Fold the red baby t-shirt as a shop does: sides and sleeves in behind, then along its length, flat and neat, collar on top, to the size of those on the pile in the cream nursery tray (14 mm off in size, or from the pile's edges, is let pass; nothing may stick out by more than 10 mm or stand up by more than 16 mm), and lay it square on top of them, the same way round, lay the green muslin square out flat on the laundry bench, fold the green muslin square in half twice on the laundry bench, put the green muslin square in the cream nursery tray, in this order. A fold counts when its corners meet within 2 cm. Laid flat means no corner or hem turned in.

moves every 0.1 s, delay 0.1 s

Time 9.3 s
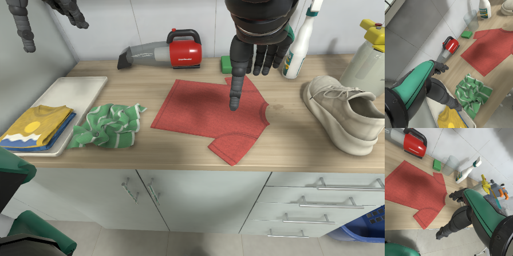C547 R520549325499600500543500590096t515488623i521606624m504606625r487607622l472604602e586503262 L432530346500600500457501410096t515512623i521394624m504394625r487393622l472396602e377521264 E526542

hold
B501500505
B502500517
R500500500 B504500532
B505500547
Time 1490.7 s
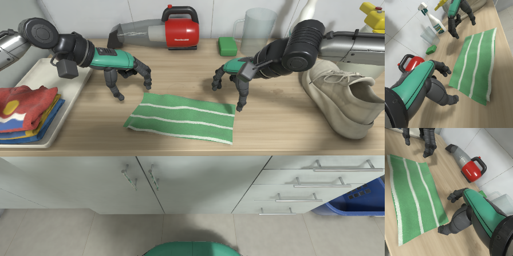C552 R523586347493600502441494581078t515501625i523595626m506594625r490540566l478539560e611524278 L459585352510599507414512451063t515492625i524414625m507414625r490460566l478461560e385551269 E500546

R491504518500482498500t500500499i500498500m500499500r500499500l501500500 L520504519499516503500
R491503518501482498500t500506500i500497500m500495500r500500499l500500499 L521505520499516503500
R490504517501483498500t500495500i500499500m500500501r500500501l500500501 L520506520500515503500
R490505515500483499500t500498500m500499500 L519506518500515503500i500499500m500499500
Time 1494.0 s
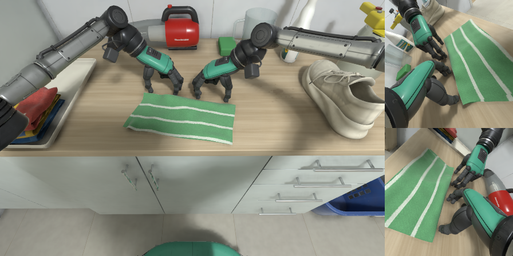C552 R514599360499600501404499528071t514503624i524589626m506590625r490540566l478539559e593536293 L475599367498600500400498504065t515493625i524413625m506413625r490460566l478461560e418553296 E500546

R499502495 L499501496
R499502495t502501500 L499501495m499500500
R499502494 L499501495
R499502494 L499501495
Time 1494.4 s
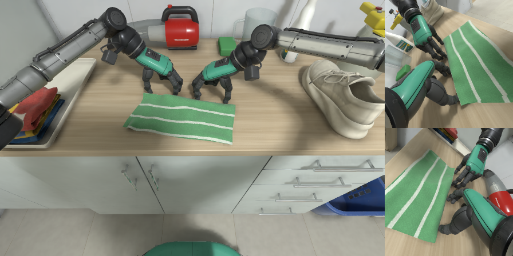C552 R514599358499600501404499528071t514504624i524589626m506590625r490540566l478539559e594536293 L475599365498600500400498504065t515493625i524413625m506413625r490460566l478461560e416554295 E500546

R499502494 L499501495m501500501
R499502494t502500500 L499501494
R499502494m501501500 L499501494
R499502493e503496499 L499501493e494498498
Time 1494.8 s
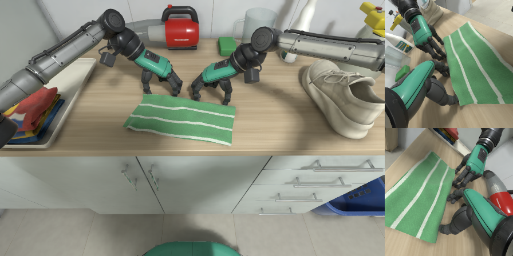C552 R514599356499600501404499528070t515504624i524589626m506590625r490540566l478539559e595536292 L474599363498600501400498504065t515493625i524413625m506413625r490460566l478461560e414555294 E500546

R499502493 L499501494499501501500m501499500
L499501496
R500501498t502501501 L499501498500501500500
hold
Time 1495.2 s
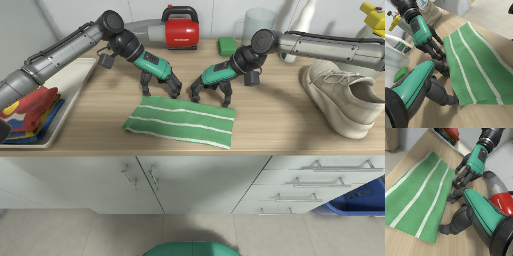C552 R513599354499600501404499528071t515504624i524589626m507591625r490540566l478539559e596534292 L474599361498600500400498505065t515493625i524413625m506413625r490460566l478461560e412554293 E500546

Rm500499501 L500501500
R500502499t501500500m500499500
Rt500504500i499499500m499498500
R500501497t500510500i499496500m499495500r500500497l501500498 L500501499500500501500
R500501496t500517499i499492500m500492499 L500501497
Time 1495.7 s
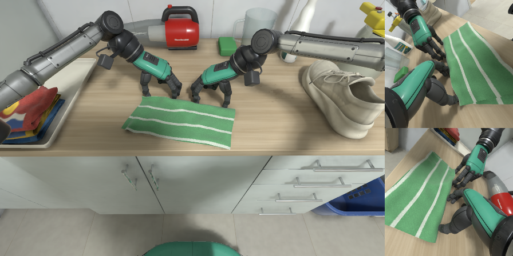C552 R513599354499600501404499528070t515505625i524589626m506590625r490540566l478539559e596534292 L474599361498600500400498505065t515493625i524413625m506413625r490460566l478461560e411555292 E500546

R499501496t501514499i500494500r500500497l501500497 L499501496500500501500m501500501
R499501496500500501500t500509499i500495499m500495499r500500497 L499501495
R499501496i500495499m500495500r500500497l501500498 L499501496
R499501496i500496500r500500497l500500498 L499501496499500501500
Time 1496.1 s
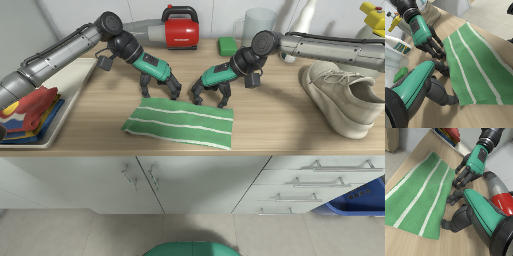C552 R513598352499600501404498528048t515518624i523581625m506582624r490540562l479539556e597534291 L474599359498600501400498505065t515493625i524413625m507413625r490460566l478461560e410555292 E500546

R499501495t501500500m500496500l500500498 L499501495
R499500495i500498500r500501499l500501499 L499501495
R499500495m500498501r500501500l500501500 L499501495
R499500496r500501502l500500501 L499501496
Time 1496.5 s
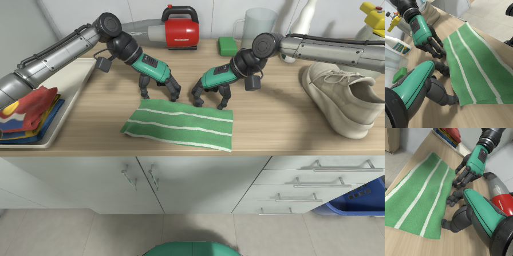C552 R513598350498600501404498528043t515519624i523578625m506577624r490540560l479540554e598534290 L473599357497600500400497505065t515493625i524413625m507413626r490460566l478461560e409555291 E500546

R499500496l500500502 L499501496m500499500
R499500495r500500502l500499502 L499501495
R499500495r500500502l500500502 L499501495
R500500496 L499501495
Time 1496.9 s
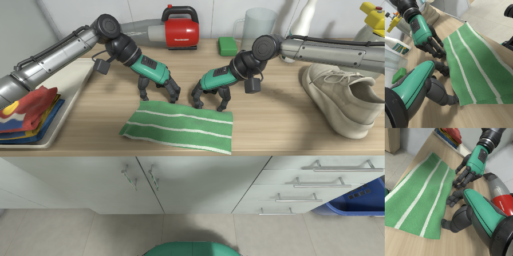C552 R512599348498600500404498528043t515519624i523577625m506576625r490541562l478540556e599534290 L473599355497600500400497505065t515493625i524413625m507413625r490460566l478461560e407555290 E500546

R499500496 L499501495
R499500496r500500501l501500501 L499501495
R499500496 L499501495m500501500
R499500496 L499501496
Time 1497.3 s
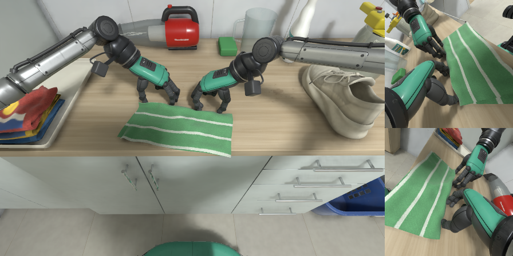C552 R512599347498600501404498528043t515519624i523577625m506576625r490541564l479540558e599533289 L473599353497600500400497505065t515493625i524413625m506412625r490460566l478461560e406556288 E500546

R499500497 L499501497
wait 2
Rr500500501
Rt500499501
R500500499t500495501i501503501m500504500l500500501
R500500498t500489501i501510501m500510500 L500501499
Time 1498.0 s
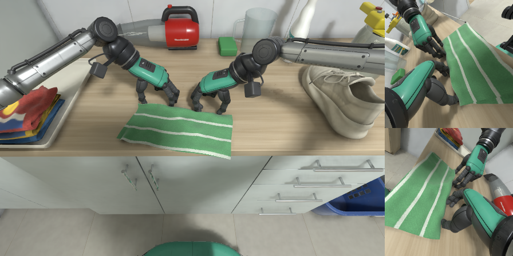C552 R512599346498600500404498528043t515519624i523577625m506576625r491541565l479540558e600533289 L472599353497600500400497505065t515493625i524413625m506413625r490460566l478461560e405556288 E500546

R500501497t500484500i500514500m500514500r499499501l500499501 L500501498
Rt500485500m500511500
R500501498t501488499 L500501498
R500500498t501492499i500502500
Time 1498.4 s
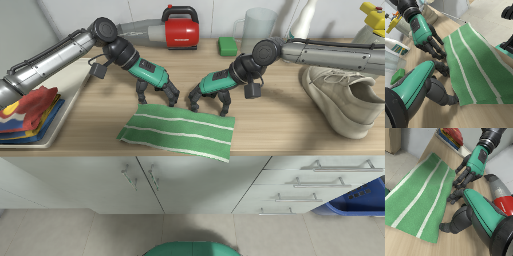C552 R512599345499600501404498528069t515505625i523590625m506589626r490540566l479539559e600533289 L472599352497600500400497505065t515493625i524413625m506413625r490460566l478461560e404556288 E500546

R500500497m500501500 Lm500500501
Rt500501500m500501500 L499501499
hold
Rt500503501 L500501499
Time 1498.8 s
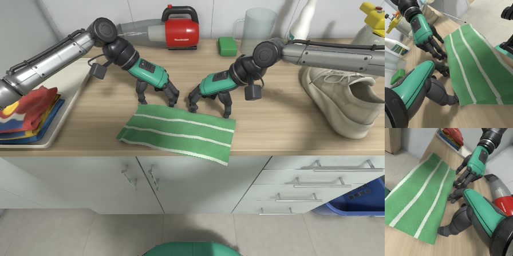C552 R512599344498600501404498528078t515498624i523592625m506591625r490540566l479539559e601533288 L472599352497600500400497505065t515493625i524413625m506413625r490460566l478461560e404556287 E500546

Rt500503501
Lm501500500
R499500499 Lm501499500
R499500500t500504500i500498500m500498500
R500500502t500509500i500495500m500495499r500501498l500501498 L500501502
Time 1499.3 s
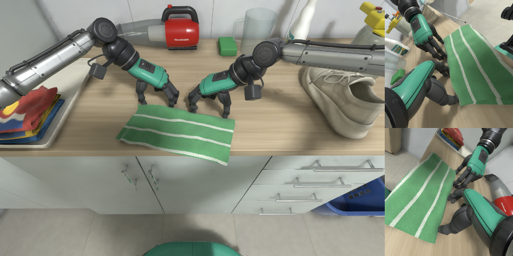C552 R512599344499600500404498528075t515501625i523592625m506592625r490540566l479539559e601533288 L472599352497600500400497505065t515493625i524413625m506414625r490460566l478461560e404556287 E500546

R501499504t500515500i500493500m500492499r500500497l501500497 L500501504
R501499505t500511500i500494500 L501500506
R500498505t500494500i500503500m500504501r500500502l500500502 L501500507
R501497505t500488500i500506500m500507501r500500502l500500502 L501499505
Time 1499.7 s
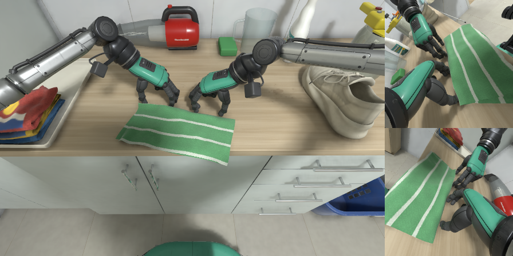C552 R512598345498600500404498528055t515514625i523585625m506584625r490540563l479539557e600533289 L473599353497600500400497505065t515493625i524413625m507413625r490460566l478461560e405556288 E500546

R502495504 L501497503
R502492502r500500501l500500501e500494500 L500493502
R503489502 L500489500
R505487501 L500486500
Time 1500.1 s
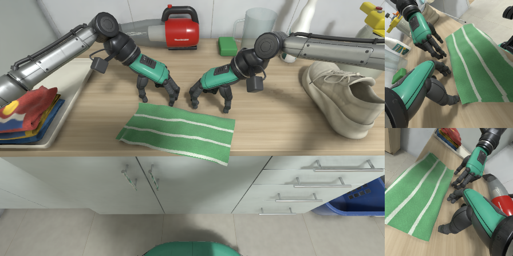C552 R513596347498600501404498528074t515502625i523591625m506591625r490540566l478539559e600532289 L473597355497600500400497505065t515493625i524413625m507413625r490460566l478461560e406555289 E500546

R506486500t500501500m500499500 L500485500i500501500
R507487498500500501500t500503500i500498500m500498500 L501485499m500501500
R508490496501499503500t500500499 L501486498501501501500t500498500i500502500m500502500
R510493492502498507500t500501500i500499500 L501488496501502501500t500494500i500503500m500503500r500500499
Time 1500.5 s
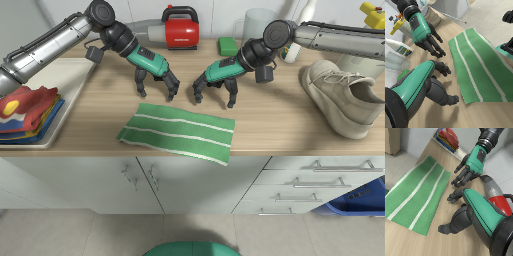C552 R515590346497600501404497527072t515503625i523590625m506590625r490540566l478539560e602531287 L473591354497600500400497505064t515493625i524414625m507413626r490460566l478461560e406553290 E500546

R512494487502498510500t500513500i500493500m500493499r500501498l501500498 L503489492500503501500t500499500i500502500r501500500
R514495482502498511500t500502500i500498500m500498500r500501500l501500500 L505489487500503502500t500496500i500503500m500503500r500500499
R514496478502498511500t500504500i500498500m500498500 L506489483500503502500t501488499i499507500m499507499r500500498l501499498e493494498
R514497475502498511500t501516498i500490500m500490499r500500499l500500499 L506490480500503501500t500498500i500501500m500501500r499500500l501500500
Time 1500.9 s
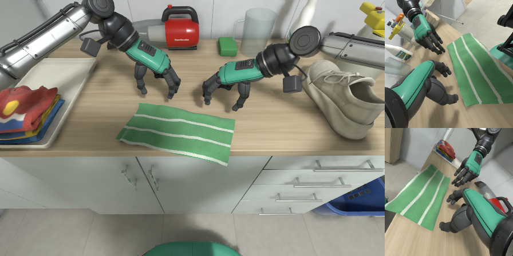C552 R520588340483598504405482524061t515509625i523586625m506586625r490541565l479539559e610534279 L474586350494600501401494509057t515489625i524417625m507416626r490460565l479461559e405551290 E500546

R514497474502497511500t500503500i500495500m500495500r500499501l500500501 L507491479500503501500t500491499i500506500m500506499r500500499l500500499
R513497474502497511500t500501500i500499500m500499500 L507493479499502501500t499504500i501499500m500499500r500500502l500500501
R512499475502497511500t499496501i500499500m500499501r500500501l500500501 L508494479499502502500t500501500r500500501l500500501
R509500479502498511500i500498500m500498500 L508495480500503502500t500504500i500499500m500499500
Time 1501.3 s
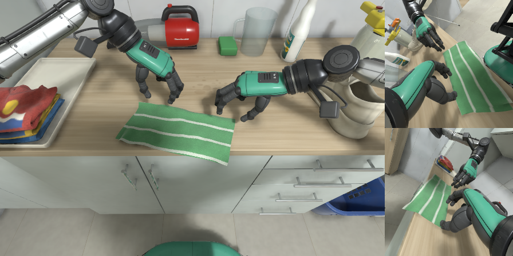C553 R526586329466594507408466519052t515514625i523582626m506582625r490540566l479539560e620537265 L477582341493600501401493513047t515483624i524421625m506421625r490460565l479461559e402550288 E500546

R506501482502499510500t500502500 L508497482500503502500t500501500i500501500m500502500
R505502483501499508500t500504500i500498500m500498500 L507498484500501502500
R504503484501499507500t501511498i500495499m500495499r500500498l501500498 L508498485500501503500t500498500i500502500
R504504485501500506500t500503500i500498500m500499500r501500500l501500500 L508498485500501503500t500496500
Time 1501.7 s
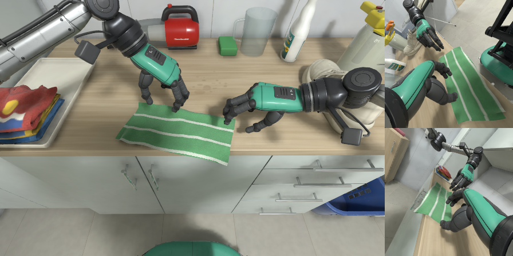C553 R528586321454588509413453517047t515516625i523578626m506579625r490540566l478539560e624539254 L481581333489599502402489516049t515485624i524421625m506421625r490460566l479461560e401549288 E500546

R503504486501500506500t500511498i500493499m500494499r500500498l500500498 L509498485500501503500t500490499i499505499m500503499r500500498l500500498
R502505487500500506500t499497500i500499500m500499500r500500501l500500501 L508499486t500497500i500502500m500501500r500500501l501500500
R502506488500500506500t500498500i500499500m500498500 L508499487501501502500t500492499i500505500m500505500r500500498l500500498
R501506489501499505500m500500501 L507499487501501503500t500504501i500499501m500501501r500500501l500500501
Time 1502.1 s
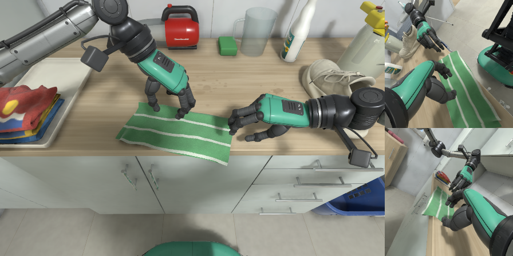C553 R529588315446583511418445516035t515523624i523573625m506574625r490540565l479539559e626539248 L484580327485599503403485517040t515479624i524425625m506423625r490460565l479461559e402549288 E500546

R501506490501499505500t500499501i500499501m500499501 L507499488t500503500i500500501
R500506491501500505500t500504500i500498500m500499500 L507499489500500502500i500499500e502496502
R500506492501500504500t500501500m500498500 L507499490500501502500t500501500m500501500
R499506492501500503500e500506494 L506499491500501502500m500501500
